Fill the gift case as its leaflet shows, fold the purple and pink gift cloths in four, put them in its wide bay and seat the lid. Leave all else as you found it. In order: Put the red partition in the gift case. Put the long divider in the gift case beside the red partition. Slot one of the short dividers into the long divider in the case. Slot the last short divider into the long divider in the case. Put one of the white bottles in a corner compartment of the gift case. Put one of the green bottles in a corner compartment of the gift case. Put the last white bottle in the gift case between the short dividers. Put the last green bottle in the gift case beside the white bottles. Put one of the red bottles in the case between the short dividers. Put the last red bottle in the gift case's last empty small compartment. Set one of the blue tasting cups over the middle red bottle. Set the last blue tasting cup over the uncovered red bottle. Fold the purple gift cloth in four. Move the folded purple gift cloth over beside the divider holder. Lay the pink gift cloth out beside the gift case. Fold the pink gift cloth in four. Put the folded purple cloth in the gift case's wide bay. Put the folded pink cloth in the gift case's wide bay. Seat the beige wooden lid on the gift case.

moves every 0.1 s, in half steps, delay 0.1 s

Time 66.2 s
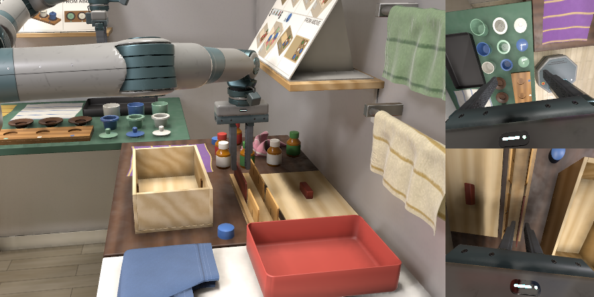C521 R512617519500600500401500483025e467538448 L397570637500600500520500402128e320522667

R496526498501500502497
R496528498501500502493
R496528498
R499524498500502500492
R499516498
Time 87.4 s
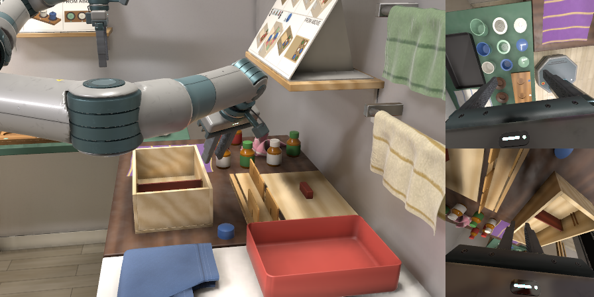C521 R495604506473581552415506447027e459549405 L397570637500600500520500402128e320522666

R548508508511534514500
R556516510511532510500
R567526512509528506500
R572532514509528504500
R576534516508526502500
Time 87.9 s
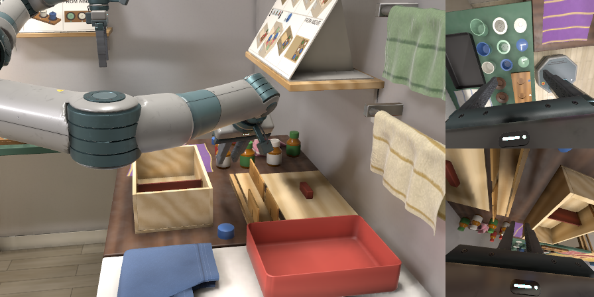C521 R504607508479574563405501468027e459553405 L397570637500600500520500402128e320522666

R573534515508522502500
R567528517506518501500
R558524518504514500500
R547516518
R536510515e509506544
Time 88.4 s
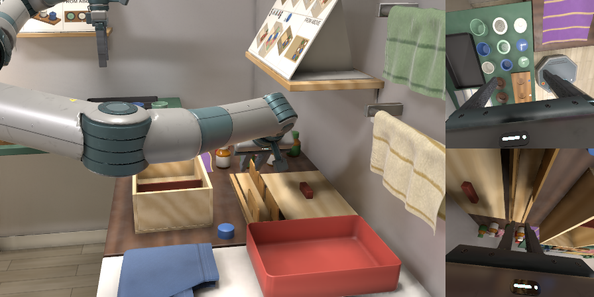C521 R519613511487571569402500482027e461559412 L397570637500600500520500402128e320522666

R525506510e507502538
R516502507e508498531
hold
R503500501
hold
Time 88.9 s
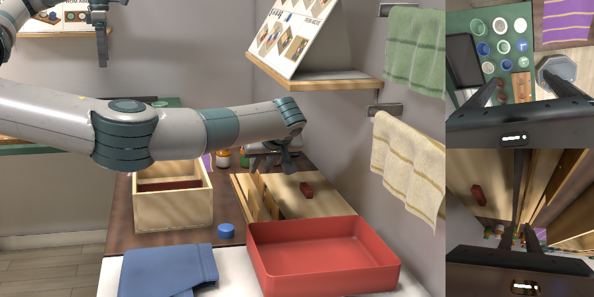C521 R524615514488571570401500483027e462560418 L397570637500600500520500402128e320522667

hold
hold
R498500501
R498502504
R495510510
R493514516500500500497
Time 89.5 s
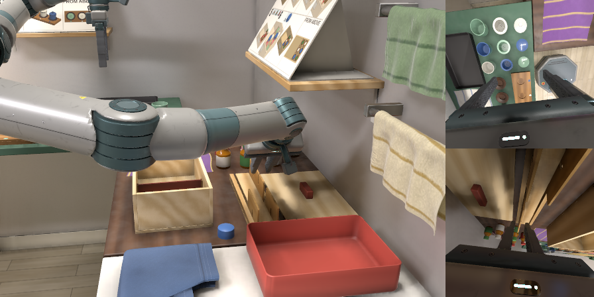C521 R525615514489571570401501484027e462560418 L397570637500600500520500402128e320522667

R492520521
R493522526
R493524526
R493524526501500502496
R493522523
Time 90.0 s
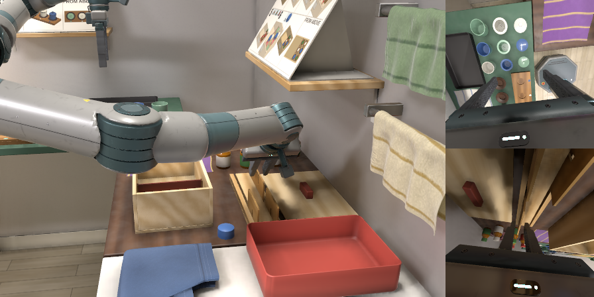C521 R523620519488571570401500483020e463562421 L397570637500600500520500402128e320522667

R494520520500502500492
R495514515
R495508510
hold
hold
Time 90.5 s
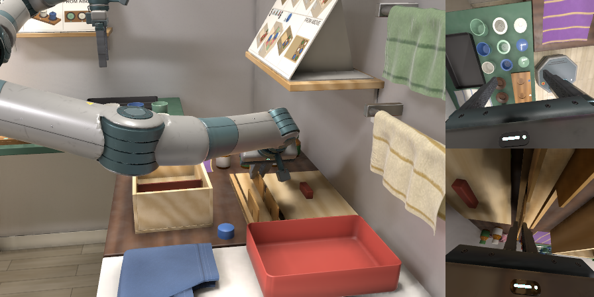C521 R523623523489571570401500484012e463564424 L397570637500600500520500402128e320522667

hold
R499498498500500500495
hold
R499498498500500500495
hold
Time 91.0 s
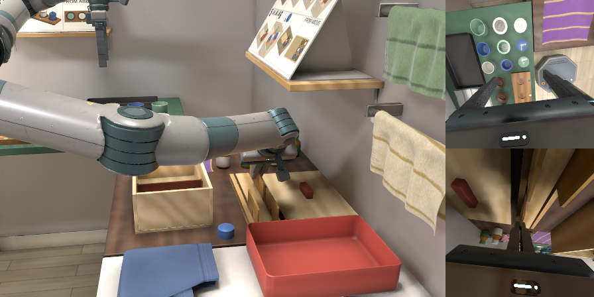C521 R523623523489571570401500484003e463564425 L397570637500600500520500402128e320522667

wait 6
R499496498
R498494497
R498488497
R498484497
R495478496
R492476495
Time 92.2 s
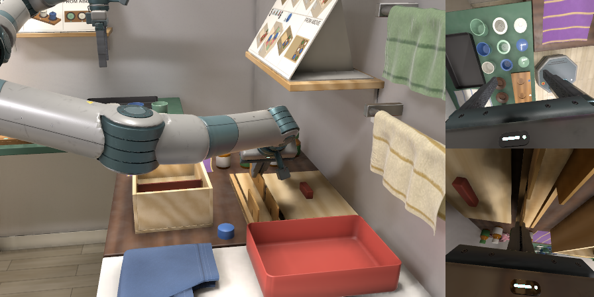C521 R523622523489571570401500484003e463564424 L397570637500600500520500402128e320522667

R483476492
R473478487
R457480480501498502500
R449478475
R444472474
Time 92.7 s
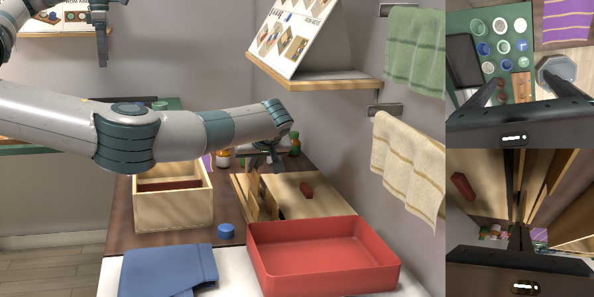C521 R518618521489571570401500484003e462561419 L397570637500600500520500402128e320522667

R442462472
R441450471
R441440471e483464442
R443432470501498502500e481462443
R445430469501496502500e482462450
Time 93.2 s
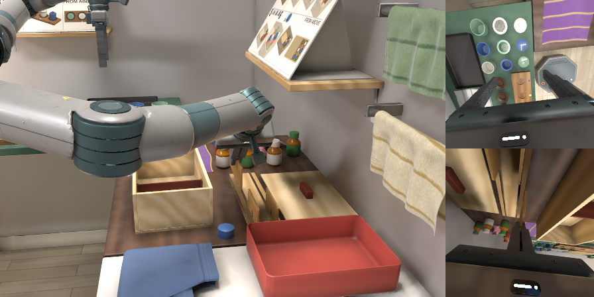C521 R507610516489571570401500484003e459557407 L397570637500600500520500402128e320522667

R446432468501490502500e486464459
R446438468501486502500e486472466
R447450465501478502500
R443462462500472500500
R440480457500464500500
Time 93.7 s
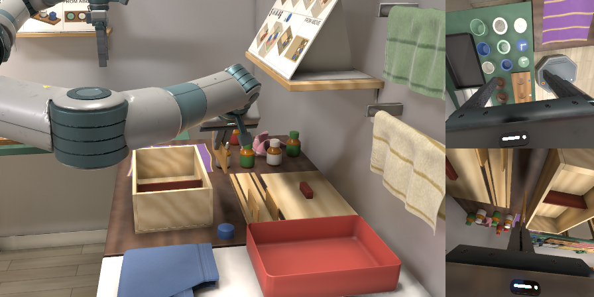C521 R497598510483570569403500476003e455550397 L397570637500600500520500402128e320522667

R436490458500460500500
R436496455500456500500
R436498455501456502500
R438498454500456500500
R439498456500456500500
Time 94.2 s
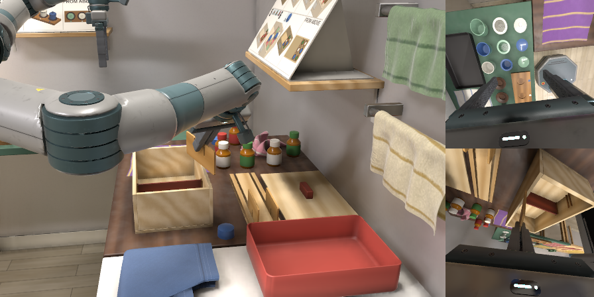C521 R485596502465570562413500451003e454551395 L397570637500600500520500402128e320522667

R443498458500456500500
R449498464500456500500
R460498471500454500500
R471500476500454500500
R478500481500454500500e523496547
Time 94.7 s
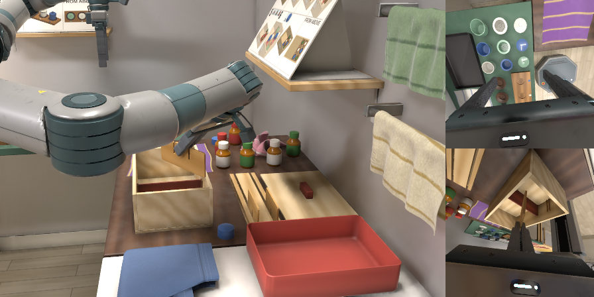C521 R475596495449571549432501427003e454552396 L397570637500600500520500402128e320522667

R482500483498456501500e523496552
R483498485500456500500e524492553
R485498484500456500500
R485500484500456500500
R487500482500456500500
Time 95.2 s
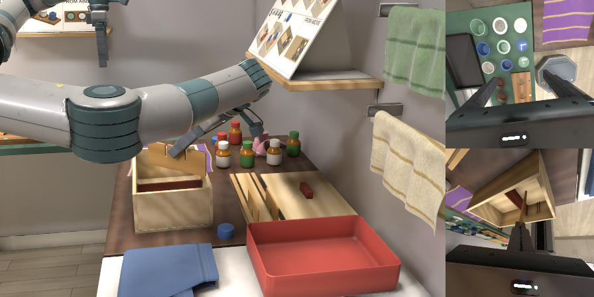C521 R472596492436570531457501410003e459551405 L397570637500600500520500402128e320522667

R487500482499456498500
R487498482499456498500e517486553
R488498481499456498500e518470550
R489498483500456500500e516460551
R491502482500456500500e515460550
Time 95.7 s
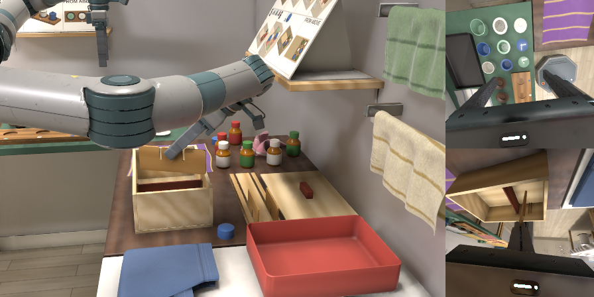C521 R470597489430571511485501401003e462549415 L397570637500600500520500402128e320522667

R492502484500456500500e512460554
R495506484500460500500e510460550
R496510486499464498500e510462550
R498510489499472498500e507468541
R500508493499480498500e503476531
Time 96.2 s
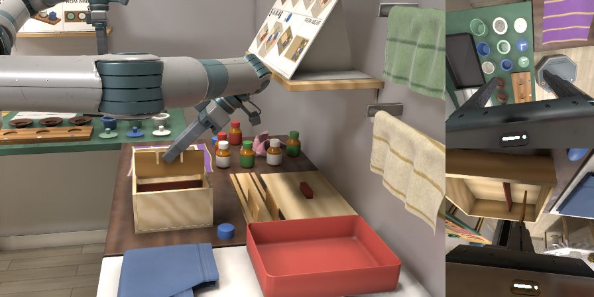C521 R468598486430570491513501401003e465541424 L397570637500600500520500402128e320522667

hold
R500502496
hold
hold
hold
hold
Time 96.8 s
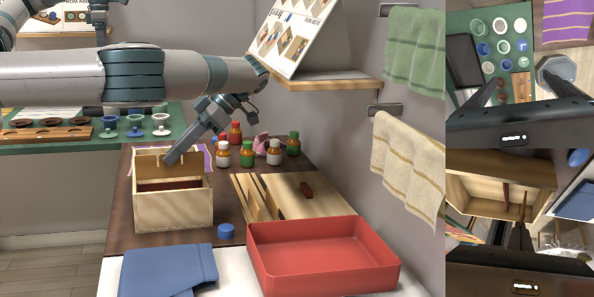C521 R469599486431571486520500402003e465538427 L397570637500600500520500402128e320522667

R499502498
R499504498e501494509
R499508498e501494509
R500510500e500488512
R499514498e501496509
R499514498e502500511
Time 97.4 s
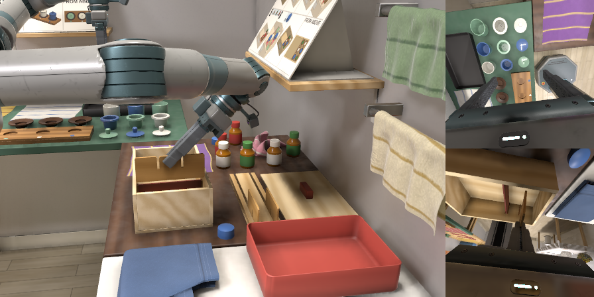C521 R469601486431571486520500402003e465537428 L397570637500600500520500402128e320522667

R499514498
R499514498
R499512498
R498514497
R498514497
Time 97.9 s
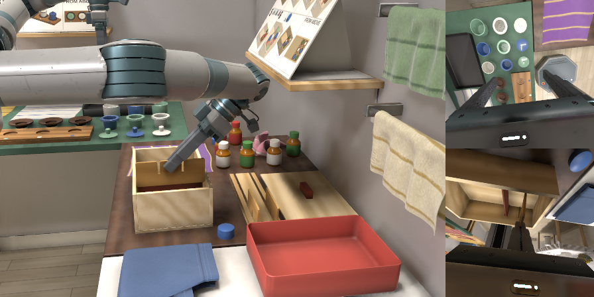C521 R469604486431571486520500402003e465537429 L397570637500600500520500402128e320522667

R498516497
R499516498
R499514498
R499514498
R499514498
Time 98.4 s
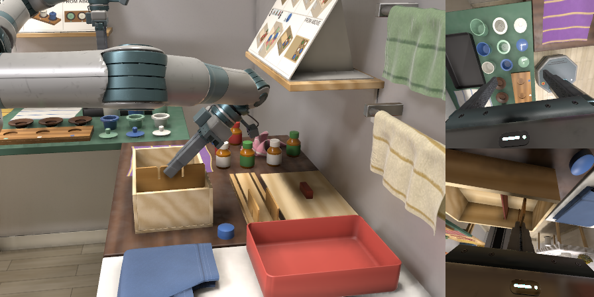C521 R469607486431571486520500402003e465539429 L397570637500600500520500402128e320522667

R499514498
R499514498
R496514498
R496514498
R496516498
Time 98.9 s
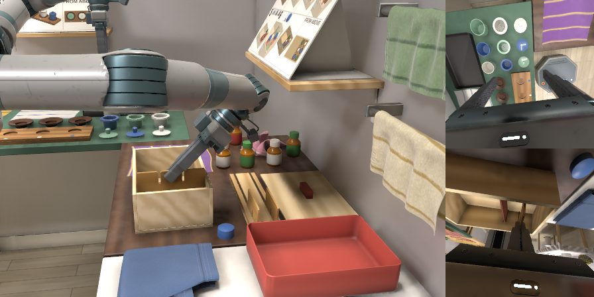C521 R469610486431571486520500402003e465541429 L397570637500600500520500402128e320522667

R499514498
R499514498
R499514498
R499514498
R499514498
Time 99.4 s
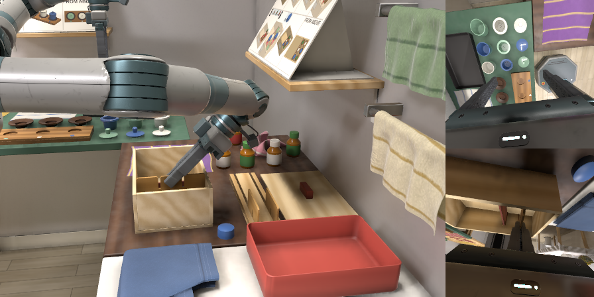C521 R469613486431571486520500402003e466543429 L397570637500600500520500402128e320522667

R499514498
R497514499
R497514499
R497514499
R499516498
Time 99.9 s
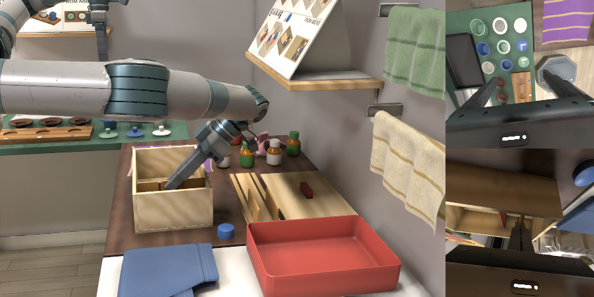C521 R469616486431571486519500402003e466545430 L397570637500600500520500402128e320522667

R499516498e501506509
R499516498
R497514499
R497512499
R496514498
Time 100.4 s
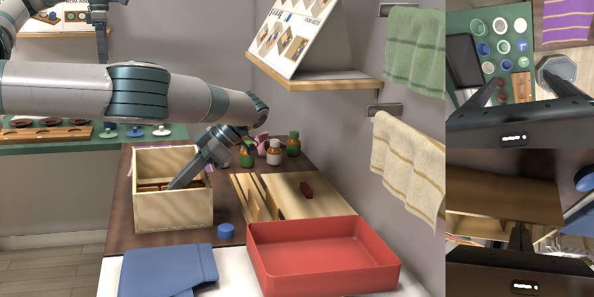C521 R469619486431571486519500402003e466546430 L397570637500600500520500402128e320522667

R499514498
R499514498
R499514498
R499514498
R497514499
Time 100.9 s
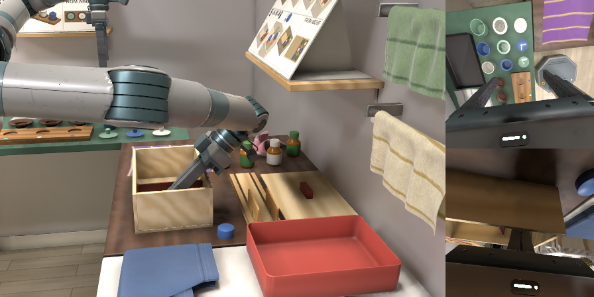C521 R469622486431571486519500402003e466548431 L397570637500600500520500402128e320522667

R497512499
R499498498
hold
hold
hold
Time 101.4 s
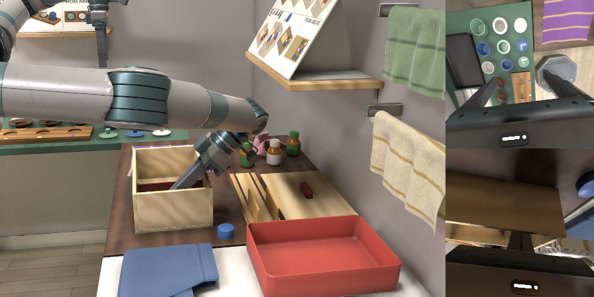C521 R469623486431571486519500402003e466549431 L397570637500600500520500402128e320522667

hold
hold
R497498499500500500510
R497498499500500500504
hold
R498498497500500500509
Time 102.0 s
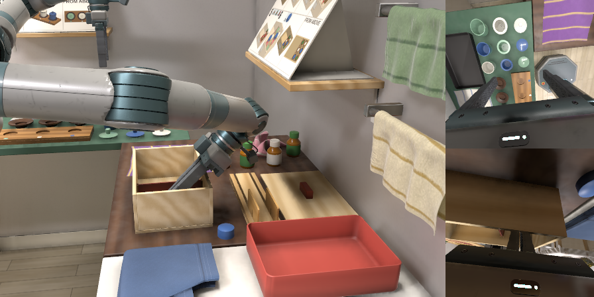C521 R469623486431571486520500402004e466549431 L397570637500600500520500402128e320522667

hold
hold
R499498498500500500508
R499490498
R499478498502500499503
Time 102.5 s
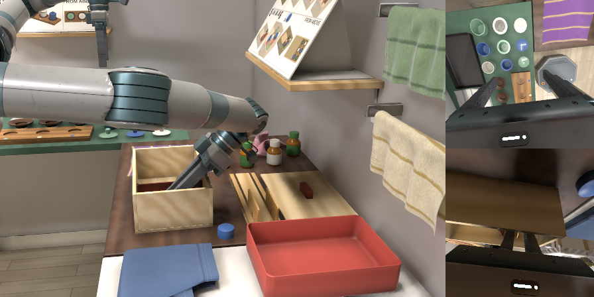C521 R469623486431571486519500402021e466549431 L397570637500600500520500402128e320522667

R501456497
R501438497
R501424497
R502420499
R502430499e499462503
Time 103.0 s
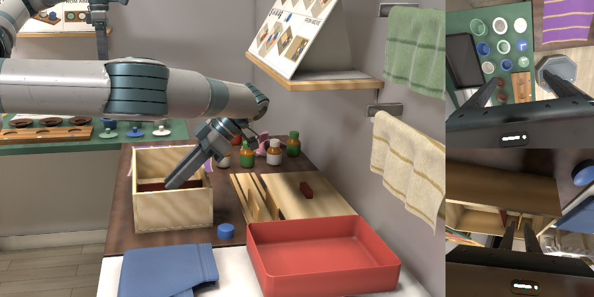C521 R469613486431571487519500402024e466544429 L397570637500600500520500402128e320522667

R501446497
R499468498
hold
hold
hold
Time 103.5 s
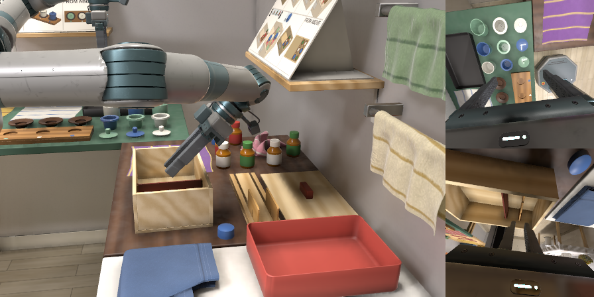C521 R470605486431571487519500402024e465538429 L397570637500600500520500402128e320522667

hold
R501498497500502500500
R504498495499506498500
R507498493498514494500
R512500493498522489500
R515498490496530486500
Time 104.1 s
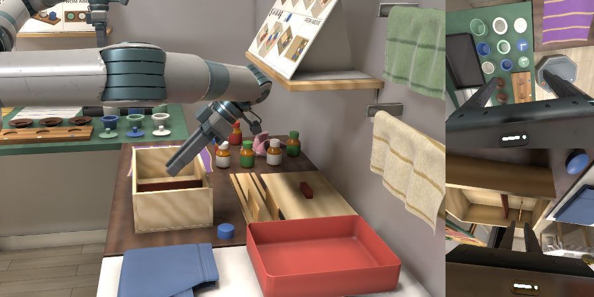C521 R470605486431572489515499401024e465538428 L397570637500600500520500402128e320522667

R520498490497536483500
R521498489495538482500
R524498490495540482500
R524498490495540482500e485474453
R524498490495540482500e483478451
